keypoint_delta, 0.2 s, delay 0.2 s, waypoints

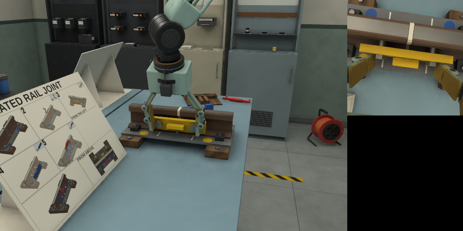R 6 404 976, 7 95 29, 97 0 -26, 146. Camera 470, 0 34 94, 100 0 0

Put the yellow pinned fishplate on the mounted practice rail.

R503495505513501497485501504
